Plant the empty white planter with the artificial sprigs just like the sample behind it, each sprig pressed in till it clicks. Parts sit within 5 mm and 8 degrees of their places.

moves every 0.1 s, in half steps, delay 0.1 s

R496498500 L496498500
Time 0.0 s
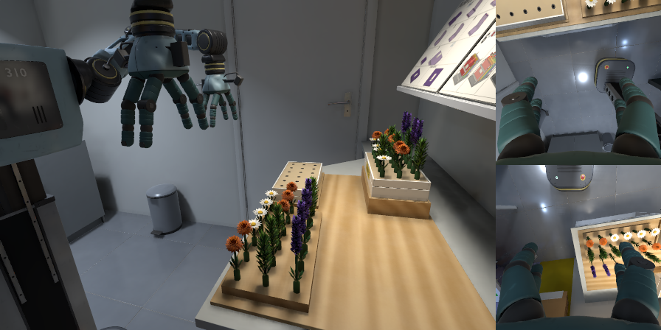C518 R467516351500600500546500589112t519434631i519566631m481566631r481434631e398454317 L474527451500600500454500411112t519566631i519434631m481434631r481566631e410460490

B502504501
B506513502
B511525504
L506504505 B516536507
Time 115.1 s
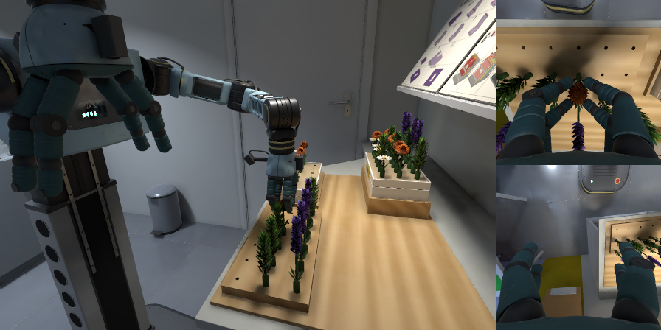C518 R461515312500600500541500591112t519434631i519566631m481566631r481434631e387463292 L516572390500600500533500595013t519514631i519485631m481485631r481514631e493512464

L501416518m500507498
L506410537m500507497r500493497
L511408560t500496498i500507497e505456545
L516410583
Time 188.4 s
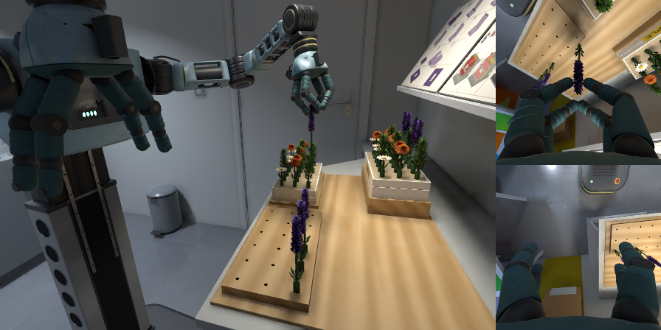C518 R461515312500600500541500591112t519434631i519566631m481566631r481434631e387463292 L542517416513595473590500544013t518514630i519485630m481494627r481506627e491493487

L534448637
L536454639
L536462639
L535474641
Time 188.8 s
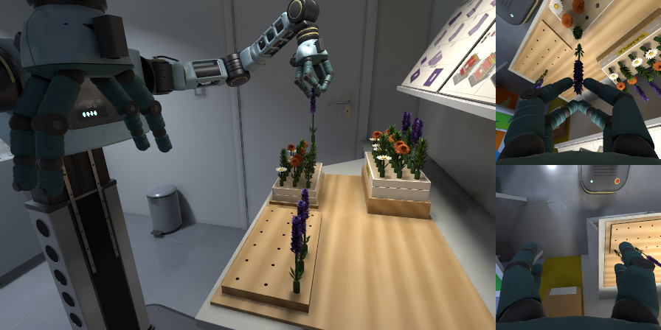C518 R461515313500600500541500591112t519434631i519566631m481566631r481434631e387463292 L548509438513595473590500544013t518514630i519485630m481494627r481506627e487490496

L535486641
L535500641e482492526
L536516637e485490522
L533536630
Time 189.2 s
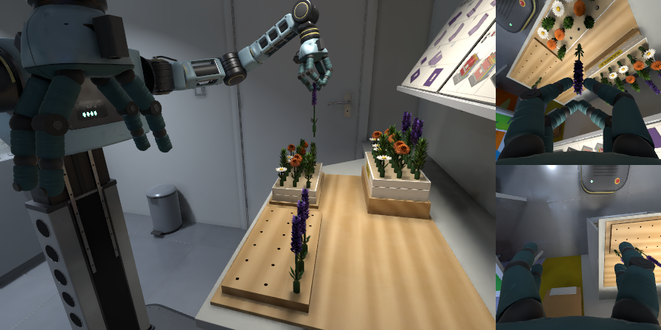C518 R462515313500600500541500591112t519434631i519566631m481566631r481434631e387463292 L554507461513595473590501544013t518514630i519485630m481494627r481506627e483489501

L530556620
L526578607
L524592595
L519600578
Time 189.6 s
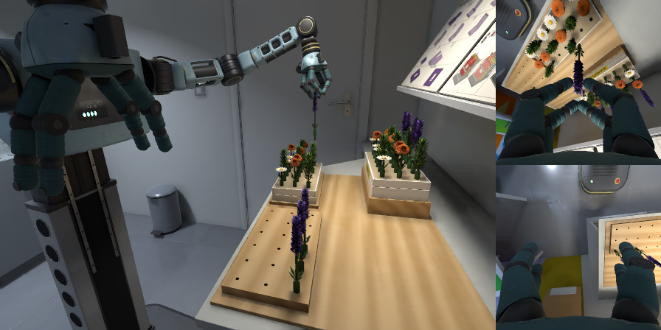C518 R462515313500600500541500591112t519434631i519566631m481566631r481434631e387463292 L559516481513595473590501544013t518514630i519485630m481494627r481506627e481490504

L515600563
L509590548
L505572535
L501546520
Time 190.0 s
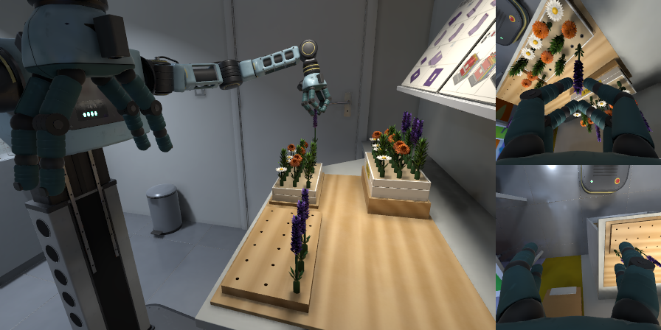C518 R462515313500600500541500591112t519434631i519566631m481566631r481434631e387463292 L562532491513595473590500544013t518514630i519485630m481494627r481506627e480494506

hold
hold
hold
hold
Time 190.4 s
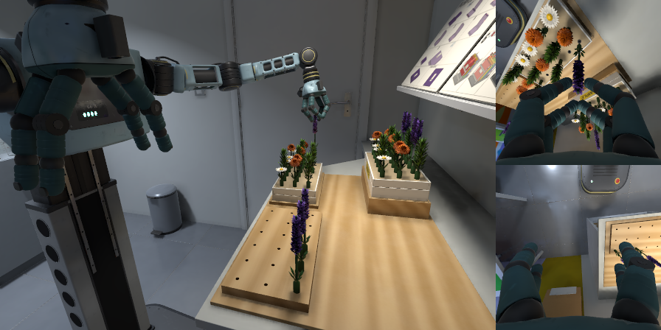C518 R462515313500600500541500591112t519434631i519566631m481566631r481434631e387463292 L562537493513595473590500544016t518516630i519484630m481494627r481506627e479495507

hold
hold
L498496498
L497496495
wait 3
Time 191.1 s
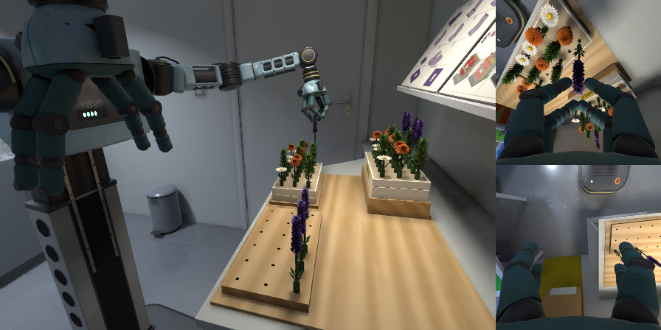C518 R462515313500600500541500591112t519434631i519566631m481566631r481434631e387463292 L562537493513596473590500544016t518516630i519483630m481494627r481506627e479495507

hold
L498516502
L498534502
L498540502
L498532502
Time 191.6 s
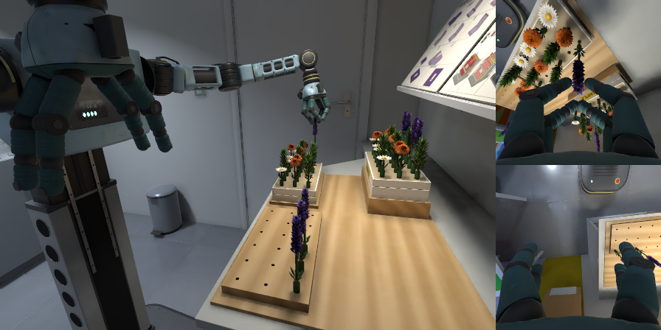C518 R462515313500600500541500591112t519434631i519566631m481566631r481434631e387463292 L563540493513595473590500544016t518516630i519483630m481494627r481506627e479496507

L496522501
L496518499
L496512499
hold
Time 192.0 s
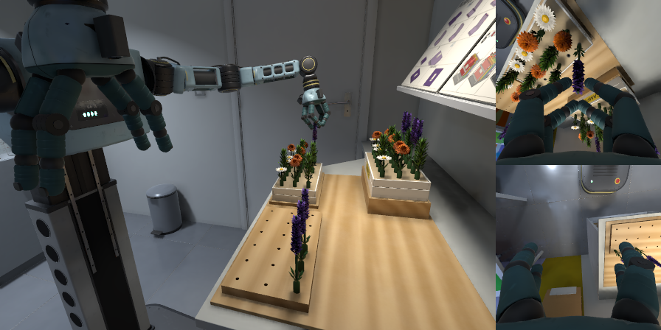C518 R462515313500600500541500591112t519434631i519566631m481566631r481434631e387463292 L562544493513595473590500544016t518516630i519483630m481494627r481506627e479497507

hold
hold
hold
L496510499
L496524499
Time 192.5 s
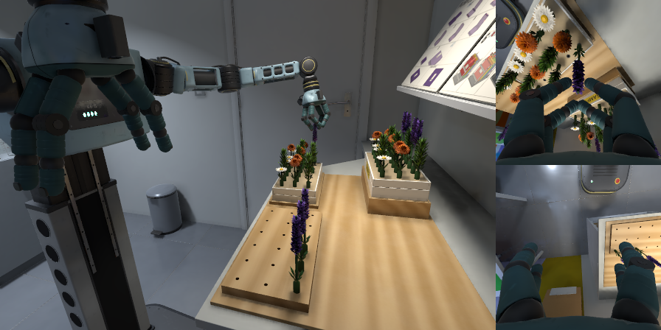C518 R462515313500600500541500591112t519434631i519566631m481566631r481434631e387463292 L563545493513595473590500544016t518516630i519483630m481494627r481506627e478498507

L496528499
L498522500
hold
Lt500489496i500520491
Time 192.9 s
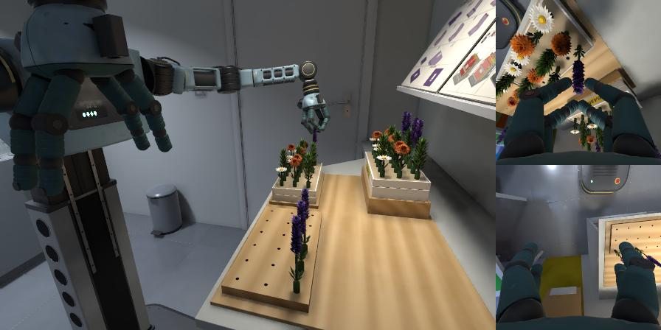C518 R461515313500600500541500591112t519434631i519566631m481566631r481434631e387463292 L562549493514595473590500544016t518516630i519484630m481494627r481506627e478499507

L498508500
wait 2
L498500500
L498492500
L498492500
hold
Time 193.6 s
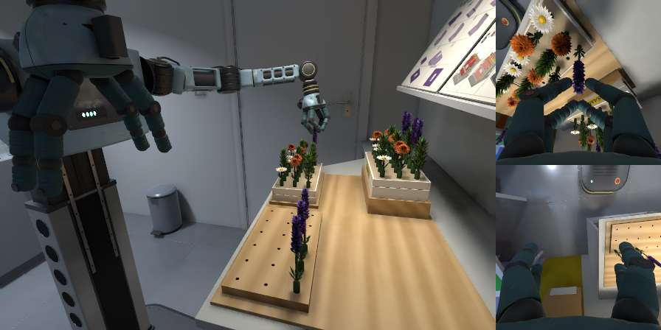C518 R461515312500600500541500591112t519434631i519566631m481566631r481434631e388463292 L562548493513596474590500544016t518517630i519484630m481494627r481506627e479499507

hold
L494492499
hold
hold
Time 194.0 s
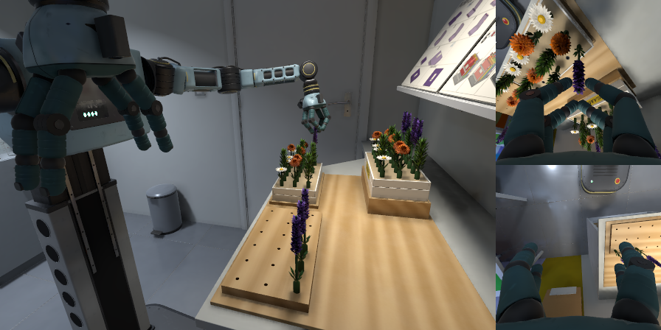C518 R462515313500600500541500591112t519434631i519566631m481566631r481434631e387463292 L563548493513595473590500544017t518517630i519484630m481494627r481506627e478499507

hold
L496496499t500494498i500510496m500504498r500496498
L496498499t500501500i500501500m500499500r500499500
Lt500502500i500498500m500498500r500502500
L496494499t500504500i500496500m500496500r500504500
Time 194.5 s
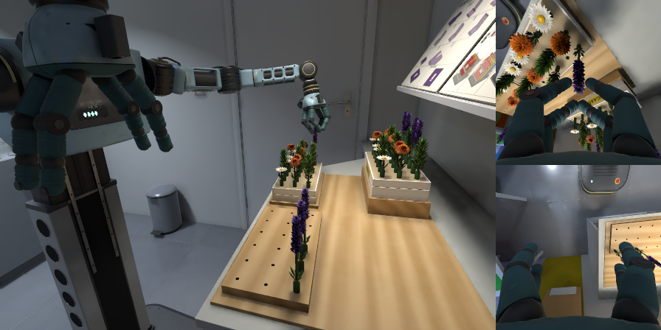C518 R462515313500600500541500591112t519434631i519566631m481566631r481434631e387463292 L563548493513595473590500544018t518518631i519483630m481493627r481506627e478499507

L496470499
L497442495i500498500
L492424483t500499500m500494501r500506501
L485422463t500500501i500499500m500492502r500509502
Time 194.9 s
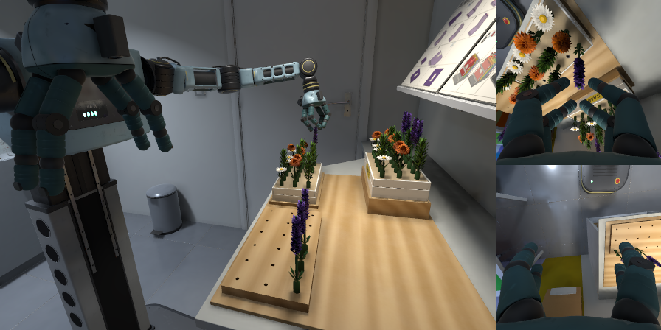C518 R462515313500600500541500591112t519434631i519566631m481566631r481434631e387463292 L563544493513595473590500544025t518521631i519480630m481490627r481510627e478498507

L478438434m500491503r500510503
L470454404t500501500m500493503r500508503e495490507
L463472381i500499501m500495502e495494505
L457486366r500503501e500498500
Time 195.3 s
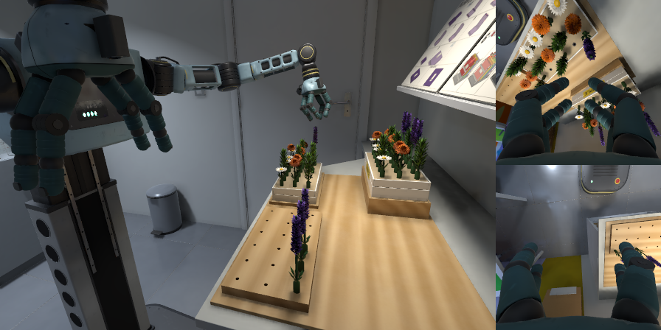C518 R462515313500600500541500591112t519434631i519566631m481566631r481434631e387463292 L560534484514596474589499545026t518521631i519479630m481481630r481519630e478495508

L456498360e507500493
L455504358e517504482
L455510358m500499500
L455516356
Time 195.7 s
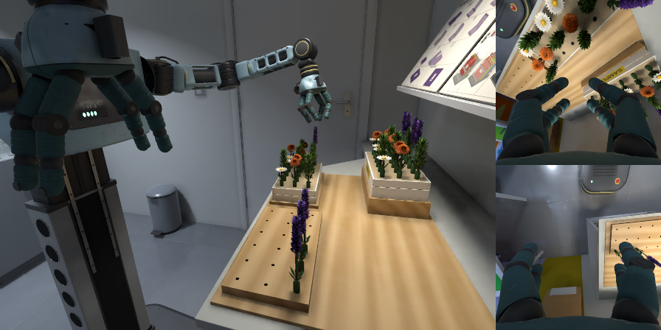C518 R462515313500600500541500591112t519434631i519566631m481566631r481434631e387463292 L554532462514596474589499545027t518522631i519478631m481479631r481521631e478495508

L455520358
L457520358
L457522358
L456522360
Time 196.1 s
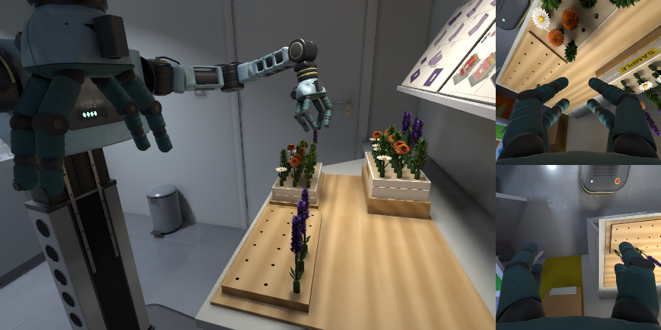C518 R462515313500600500541500591112t519434631i519566631m481566631r481434631e387463292 L547535439514596474589499545027t518522631i519478631m481478631r481522631e483497502

L456524360e539512429
L456524360
L456524360
L456524360
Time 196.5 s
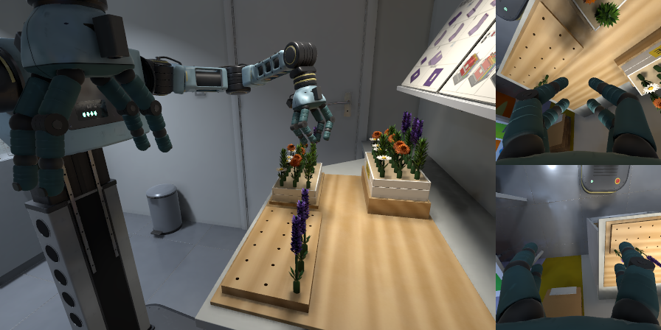C518 R462515313500600500541500591112t519434631i519566631m481566631r481434631e387463292 L541539415513596474590500545027t518522631i519478631m481478631r481522631e489499491

L456524362
L458524362
L458524364e519504390
L459524366e511502388
